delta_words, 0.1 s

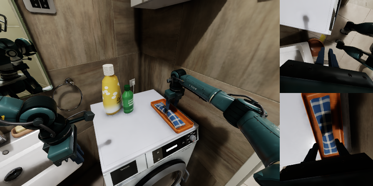R 200 419 560, 0 100 8, 90 -3 44, 56. L -202 371 210, 12 99 7, 43 1 -90, 14. Base. Camera 1371, 0 51 86, 100 0 0

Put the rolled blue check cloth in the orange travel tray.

R right 1 up 27 near 37 tipnear 1 tipleft 1 open 1 L right 0 B500500500
